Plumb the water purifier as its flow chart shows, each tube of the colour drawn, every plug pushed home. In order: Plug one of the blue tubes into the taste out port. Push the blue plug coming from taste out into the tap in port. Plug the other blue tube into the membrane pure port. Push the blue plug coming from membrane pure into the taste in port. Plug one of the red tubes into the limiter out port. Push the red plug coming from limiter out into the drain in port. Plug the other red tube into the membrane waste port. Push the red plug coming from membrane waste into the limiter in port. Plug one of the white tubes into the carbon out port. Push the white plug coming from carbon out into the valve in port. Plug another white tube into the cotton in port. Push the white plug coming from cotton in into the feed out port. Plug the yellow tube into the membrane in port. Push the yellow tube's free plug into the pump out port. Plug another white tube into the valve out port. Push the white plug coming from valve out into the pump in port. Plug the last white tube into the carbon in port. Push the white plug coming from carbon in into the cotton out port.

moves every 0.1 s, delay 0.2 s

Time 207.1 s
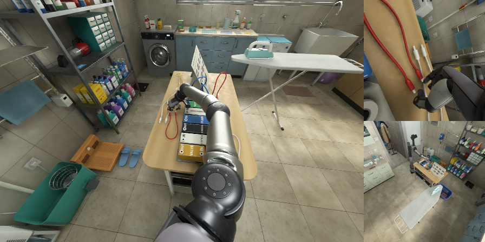C548 R488643406512595527402515492010t515524590i514555591m505537563r491534555e535581333 E446548

R502518493
R501513496
hold
R499503499
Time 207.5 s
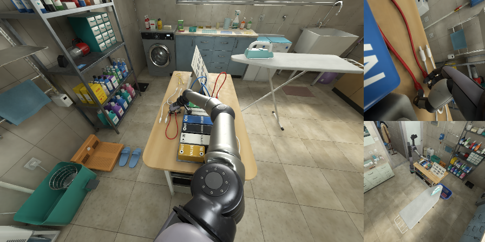C548 R488650403506596528400507494010t515524590i514555591m505537563r491534555e539582331 E446548

hold
Rt500504500i501496500
Rt500505500
R500499499i501495500
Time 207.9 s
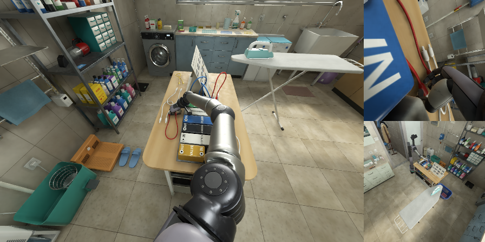C548 R489651403505596528400507494010t515524590i514555591m505537563r491534555e539583331 E446548

Ri500495500
Rt500498500i500499500
Rt500501498i500498498m500500498r500500499
Rt501504497i501496497m500500497r500500497
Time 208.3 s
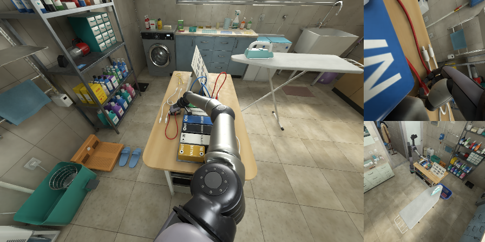C548 R489651403505596528400507494004t515527591i515551592m505537563r491534555e539583331 E446548

Rt501505497
Rt501506498i501495498m500500497r500500498
Rr500500498
Rm500500497r500500498
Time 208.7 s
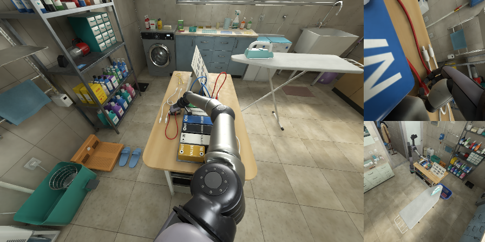C548 R489651403505596528400507494004t515527589i516550591m505537560r491534553e539583331 E446548

Ri501494498r500500498
Rt500505498m500500497r500500498
Rr500501498
Rt500507497i501492496m500500498
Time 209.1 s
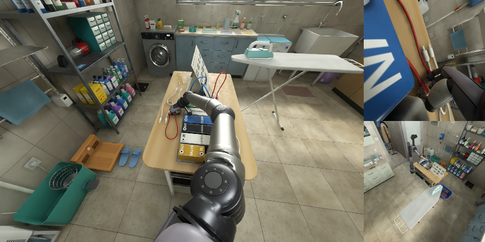C548 R489651403505596528400507494003t515528590i516550591m505537557r491534550e539583331 E446548

R499495499t501513494i502487493m500501498r500501499
R499490498t502516492i503484490r500501499
R499481496498502499500r500501499
R499475494495504499500t502517491i503483489r500501499
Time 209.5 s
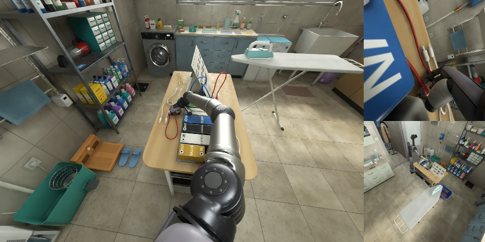C548 R489651403505596528400507494003t515528590i515549591m505537554r491535548e539583331 E446548

R499470490491507498500
R500468486488510497500
R500468482485512496500
R500468480483514496500
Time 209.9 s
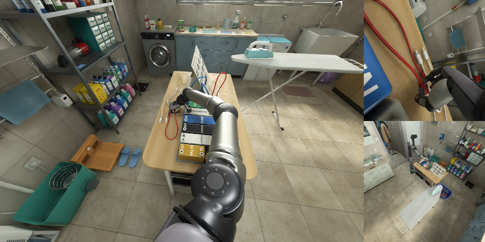C548 R488644401507597523400508498002t515529590i516549592m505538553r491536547e542580331 E446548

R500468480482514497500
R500468480481515497500
R500469480481515498500
R500469479481514498500
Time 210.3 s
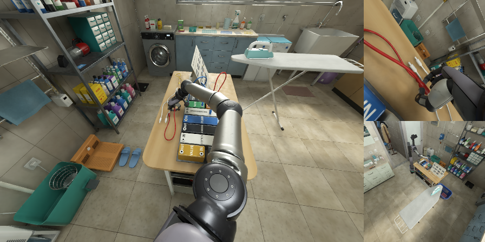C548 R489634394513599503401513511002t514529590i516549592m505538553r491536547e544576330 E446548

R501469479481514499500
R501469479481514500500
R501469480481515501500
R501469479482514501500
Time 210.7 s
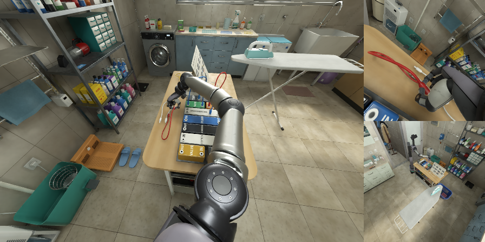C548 R489623387514597479405519524002t514529590i516549592m505538553r491536547e545574330 E446548

R501469479482514501500
R502469479481514502500
R502470479481514503500
R502470479481515503500
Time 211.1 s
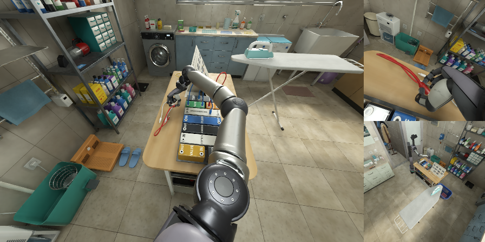C548 R489612379508590457410525535002t514529590i516549592m505538553r491536547e547572329 E446548

R502469477482515503500
R502467474483516504500
R503466471484517504500
R503465468485518504500
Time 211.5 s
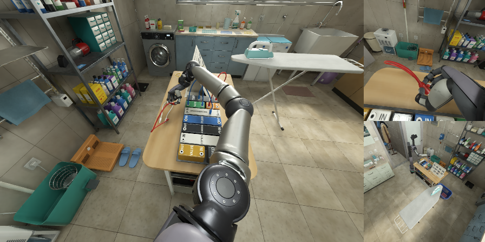C548 R490602372496578438416531545002t514529590i516549592m505538553r491536547e551571327 E446548

R503465466486518504500
R503464465486518505500
R503464465486519506500
R503464465486519506500
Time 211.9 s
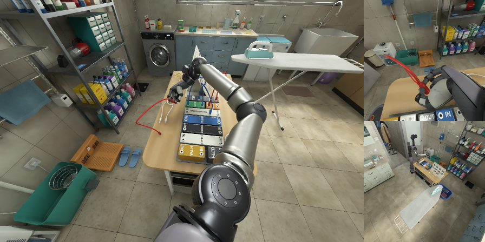C548 R490590361478565428425536555002t514529590i516549592m505538553r491536547e560572322 E446548

R503464465487519506500
R503464465487518507500
R503464464487518507500
R503464465487518508500
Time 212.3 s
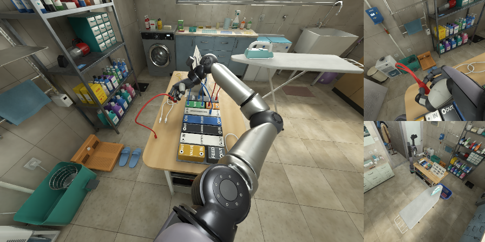C548 R491577350457552426436541565002t514529590i516549592m505538553r491536547e570574314 E446548

R502466465488517508500t503516492i503483488m500500499e524493467
R502468467489516508500e522492467
R501475473492513507500e516492473
R501481480494509505500
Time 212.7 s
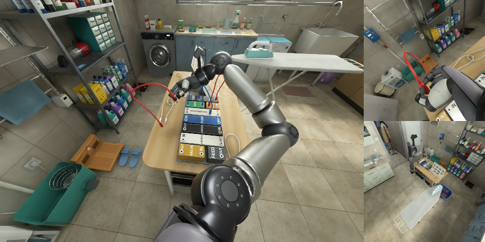C548 R491565338438536431447546571002t514529590i516549592m505538553r491536547e577576304 E446548

R500490490496505503500
R499495496498502502500
hold
hold
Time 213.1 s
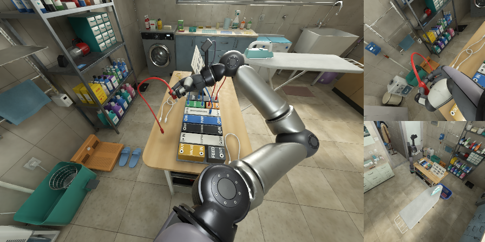C548 R492557331427526437453549574002t516529590i515549592m505538552r491536547e582574297 E446548

hold
hold
R499500500
hold
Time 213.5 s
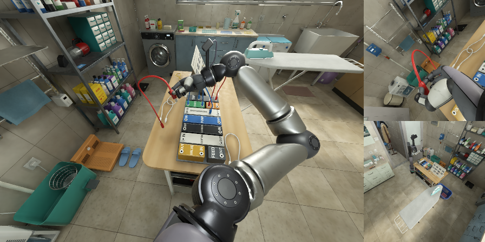C548 R492556330427525437453549574002t516529590i515549592m505538552r491536547e582574296 E446548

hold
R499500500
hold
hold
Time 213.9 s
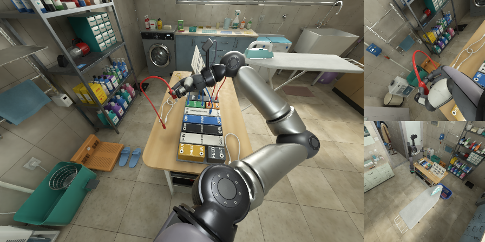C548 R492557330427525437453549574002t516529590i515549592m505538552r491536547e582574296 E446548

hold
hold
hold
hold
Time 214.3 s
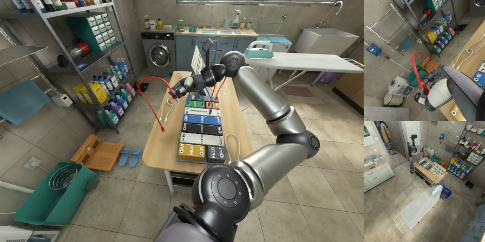C548 R492557331427525437453549574002t516529590i515549592m505538552r491536547e582574296 E446548

hold
hold
hold
hold
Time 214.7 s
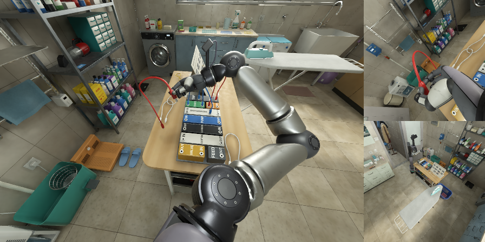C548 R492557331427525437453549574002t516529590i515549592m505538552r491536547e582574296 E446548

hold
hold
hold
hold
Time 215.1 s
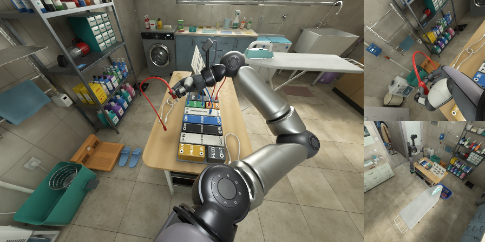C548 R492557331427525437453549574002t516529590i515549592m505538552r491536547e582574296 E446548

hold
hold
hold
hold
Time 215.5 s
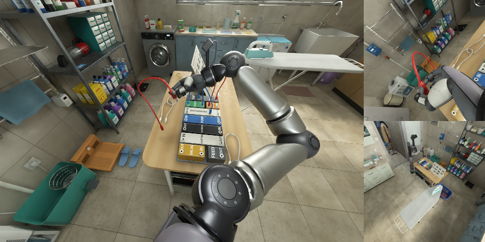C548 R492557331427525437453549574002t517529590i515549592m505538552r491536547e582574296 E446548

hold
Rt500516492
hold
hold
